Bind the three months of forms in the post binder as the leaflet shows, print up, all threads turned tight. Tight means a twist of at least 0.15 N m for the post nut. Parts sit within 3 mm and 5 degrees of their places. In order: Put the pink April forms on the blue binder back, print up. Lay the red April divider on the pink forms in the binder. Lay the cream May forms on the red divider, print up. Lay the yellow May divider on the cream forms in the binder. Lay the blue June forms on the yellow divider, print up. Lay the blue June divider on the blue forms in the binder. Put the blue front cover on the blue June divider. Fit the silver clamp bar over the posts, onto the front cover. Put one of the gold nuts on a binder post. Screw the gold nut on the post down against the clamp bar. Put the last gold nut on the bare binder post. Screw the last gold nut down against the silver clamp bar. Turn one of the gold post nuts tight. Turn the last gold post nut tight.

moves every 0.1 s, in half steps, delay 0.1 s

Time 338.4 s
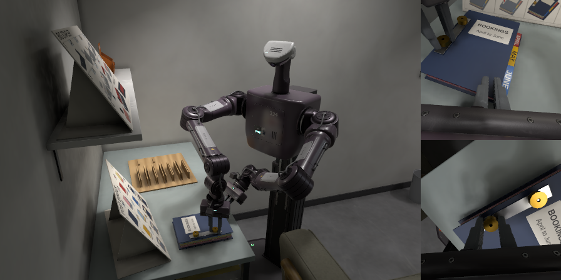C523 R506694478500600500404500527022e482598543 L510694510432561459448500585007e572624456

R499498502500596500500e498522506
R499498502500550500500
hold
hold
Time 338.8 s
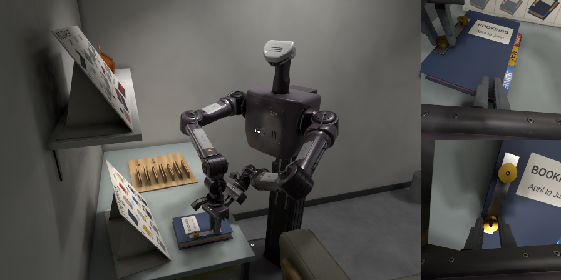C523 R506694478500600500441500581022e481603544 L510694510433561459448500585007e572624457

R501498502500500500512
hold
hold
hold
hold
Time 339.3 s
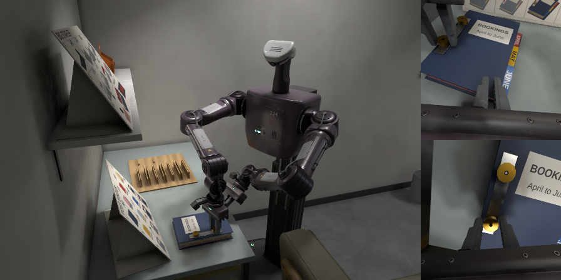C523 R506694478500600500441500581034e481603544 L510694510433561459448500585007e572624457

hold
R500500500500494500500
R500500500500454500500
R501498502500408500500
